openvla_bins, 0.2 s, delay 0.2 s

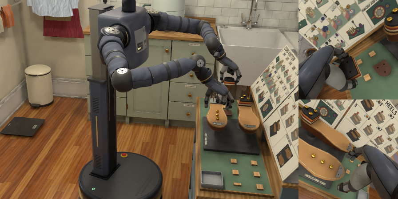R 293 28 1556, -3 90 44, 99 8 -9, 74, tips 15 3 125, 24 91 126, 7 92 125, -10 40 66, -21 39 59. L 424 -97 1916, -3 90 44, -99 -8 10, 52, tips 15 -14 124, 23 -81 126, 6 -81 125, -10 -43 56, -22 -41 51. Base. Camera 923, 3 -90 -44

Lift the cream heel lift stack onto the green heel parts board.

129 127 132 128 128 128 196 128 128 128 128 128 128 128 128 128 128 128 128 128 128 128 127 144 136 128 128 128 100 128 128 128 128 128 128 128 128 128 128 128 128 128 128 128 128 128 128
